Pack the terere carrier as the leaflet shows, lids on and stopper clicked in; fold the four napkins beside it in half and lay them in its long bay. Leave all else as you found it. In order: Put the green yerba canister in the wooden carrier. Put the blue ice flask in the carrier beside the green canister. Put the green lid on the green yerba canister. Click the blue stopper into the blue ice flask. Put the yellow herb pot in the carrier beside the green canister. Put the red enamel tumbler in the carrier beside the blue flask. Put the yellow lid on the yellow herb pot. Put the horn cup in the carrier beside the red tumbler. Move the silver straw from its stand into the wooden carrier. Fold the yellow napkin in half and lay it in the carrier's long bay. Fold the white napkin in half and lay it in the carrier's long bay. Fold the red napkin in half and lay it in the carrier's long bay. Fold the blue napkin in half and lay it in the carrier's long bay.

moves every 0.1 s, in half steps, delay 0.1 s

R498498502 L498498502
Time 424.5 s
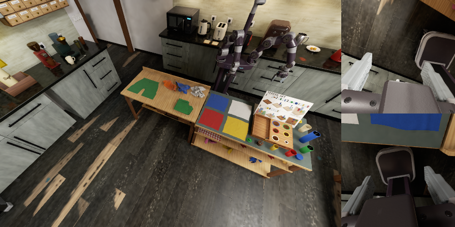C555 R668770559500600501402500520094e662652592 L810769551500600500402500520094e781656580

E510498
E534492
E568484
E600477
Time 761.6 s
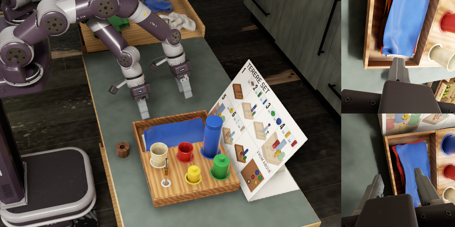C543 R518754546528593477528469409059e448658545 L482763523525591466527460413000e416678575

L505522483
L502520486502500501500
L500520492502500501500
L499520498
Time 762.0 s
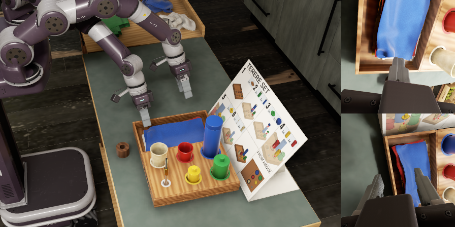C543 R518754546528593477528469409059e448658545 L484768519524592468527462411000e417687572

L496520505
L495518509
L495516511
L494516513
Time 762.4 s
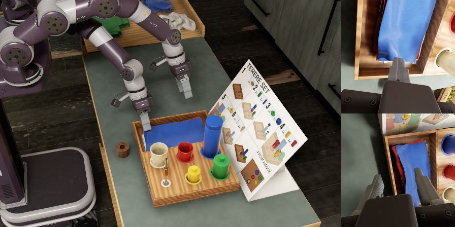C543 R518754546528593477528469409059e448658545 L484773519524592469527463411000e417691572

L494516513
L494514513
L495514511
L495508509
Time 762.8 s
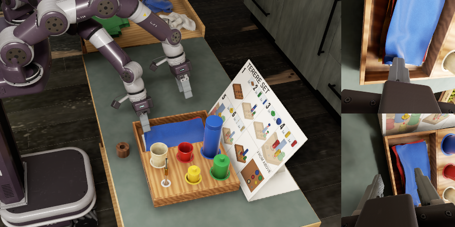C543 R518754546528593477528469409059e448658545 L483777521524592469527463411000e417692573

L495504509
L495496509
L495490509
L496478507
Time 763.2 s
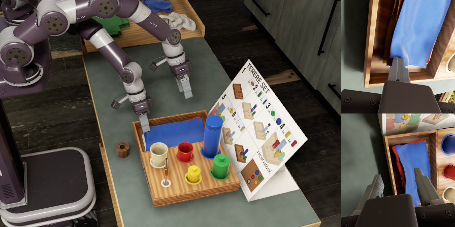C543 R518754546528593477528469409059e448658545 L482778523524592469527463411000e417692574

L493472509
L491462516499500498500
L489452524497500497500
L488446528494500498500e487446523
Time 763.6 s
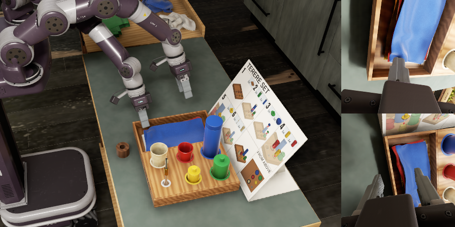C543 R518754546527593477528469409059e448658545 L482773525525591468527462412000e417685575

L486446529496500499500
L485446531496498499500
L488448530496498499500
L489456524496500499500
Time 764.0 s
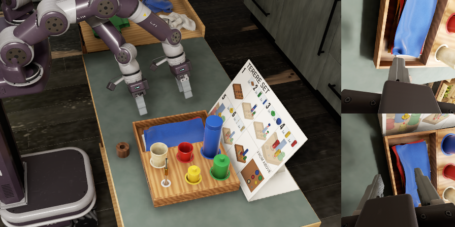C543 R518754546527593477528469409059e448658545 L479762531527590465527458413000e413672580

L491468516
L495482511
L496494505500500500500
hold
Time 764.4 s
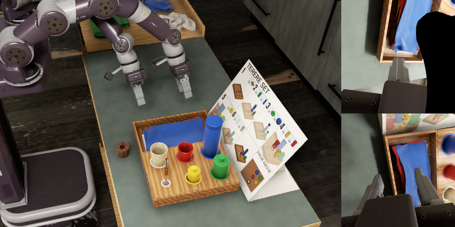C543 R518754546528593477528469409059e448658545 L478755535528589464527456414000e411665583

hold
R493494510502500501530 L489494511502500501540
R486492521504500501500 L480492528506500502540
R478490533505500504500 L469490543510500503540
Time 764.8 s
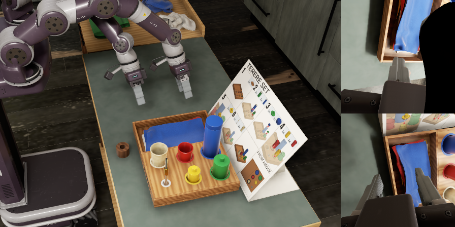C543 R518754547527594478528470409077e448657545 L477755536528589464527457414007e411665584

R472490542507500504500 L462488554511500505540
R470488548510500503500 L458488561513500506540
R471488546509500505500 L458488563515500506514
R471488546509500505500 L458488561515500506500
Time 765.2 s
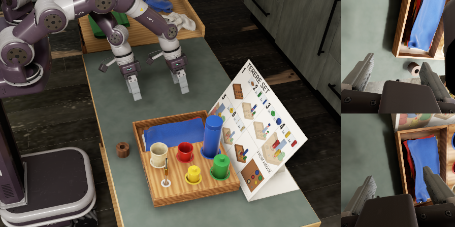C543 R513752555525595482529475408089e446654548 L470753546525592471528464411087e407657588

R471488546509500505500 L458488561515500506500
R471490546509500505500 L458488561513502506500
R471488546509500505500 L458488563513500506500
R467492545509500505500 L457490565511500505500
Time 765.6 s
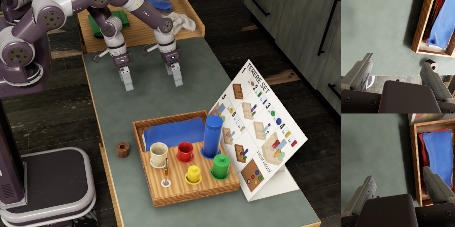C543 R507750564522597488529482406089e443651551 L461751559522595479528473408090e403649592

R464494542508500502500 L459492565511500505500
R460496539506500502500 L459496567509500505500
R460498539503500503500 L459496567507500504500
R460498539503500503500 L456498569505500504500
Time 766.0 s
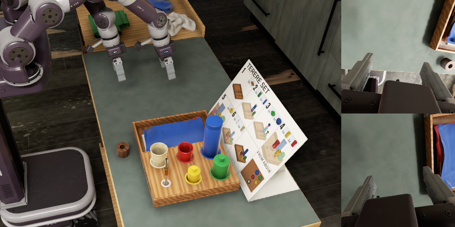C543 R500749573521598493530487405089e439648554 L453750572519597486529481406090e398643598

R458498538503500503500 L456498569505500504500
R458498540503500503500 L456498569507500504500
R458498538503500503500 L458496569507500504500
R458498538504500501500e491494510 L458498569507500504500e473490530
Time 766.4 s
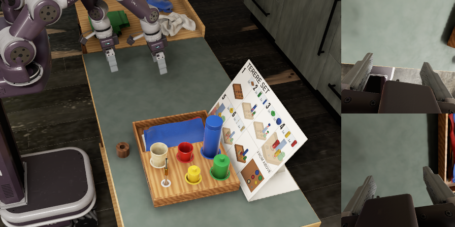C543 R492749582519598495530490405089e435646558 L444749586517598489529484406090e393639604

R458498538504500501500e483492518 L459498567507500504500e474490528
R456498538503500503500e483494518 L457498567507500504500e482482526
R458498538503500503500e491500510 L456498569e493476525
R458498538505500504500e491502510 L458498569505500504500e499474525
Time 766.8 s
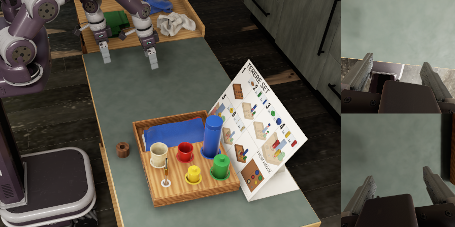C543 R483749590518598497530492405089e431644562 L435749601514599493529489405090e387636610

R459498536e490502508 L458498569507500504500e501476525
R459498536504500501500e488502507 L459498567507500504500e497480526
R458500538504500501500e488504507 L457498567507500504500e496484528
R458498538503500503500e489504509 L456498569507500504500e492486529
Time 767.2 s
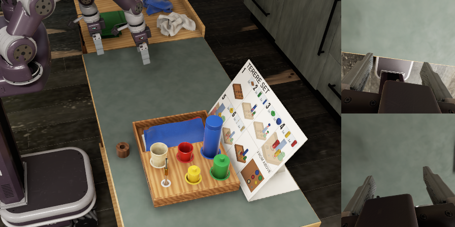C543 R475749598516599500530495405089e427644565 L427749615512599496529492405090e386631616

R458498538503500503500 L456498569507500504500
R458498538504500501500 L458498569508498502500
R459498534504500501500 L459498567508498502500
R467498528503500503500 L466498555507500504500
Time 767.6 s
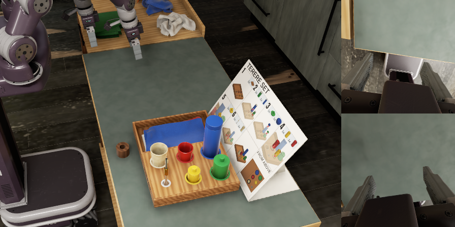C543 R466749606515599502529498404089e422644569 L418749629510599500529496404090e383629622

R476498520 L475498539
R487500509 L486498521
hold
R499498498
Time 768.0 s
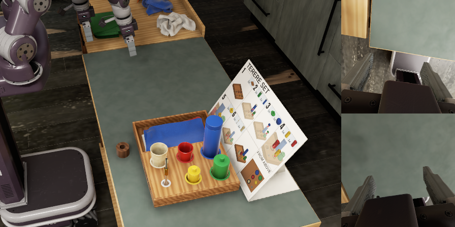C543 R461749611514599504529499404089e420644571 L413748638509600502529499404090e381628626

hold
hold
hold
hold
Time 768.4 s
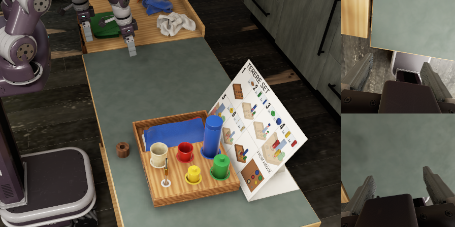C543 R461749611513599504529500404089e420644571 L412748638509600502529500404090e381628626

R499500496 L501500496
hold
hold
hold
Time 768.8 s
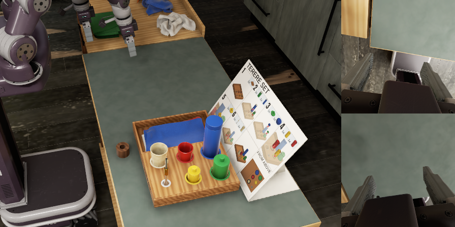C543 R461749611513599504530500404089e420644571 L413749638509600503529500404090e381628626

hold
hold
R501498498
hold
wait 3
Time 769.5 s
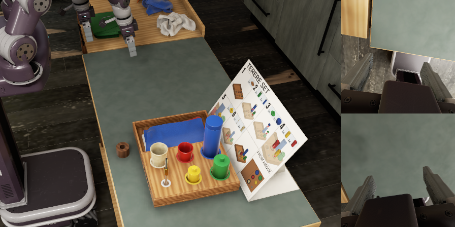C543 R461749611513599504530500404089e420644571 L413749638508600503529500404090e381628626

hold
hold
hold
hold
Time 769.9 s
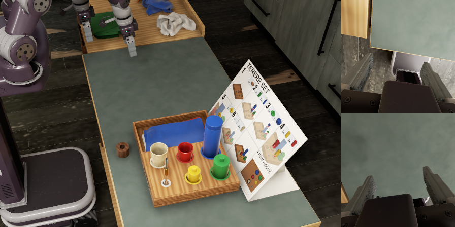C543 R461749611513599504529500404089e420644571 L413749638509600503529500404090e381628626

hold
hold
hold
hold
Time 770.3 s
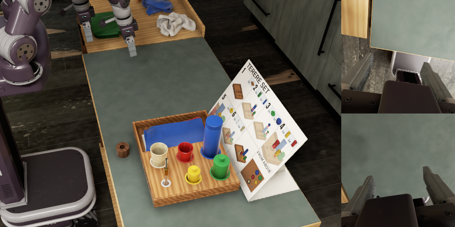C543 R461749611513599504530500404089e420644571 L413749638509600503529500404090e381628626

done
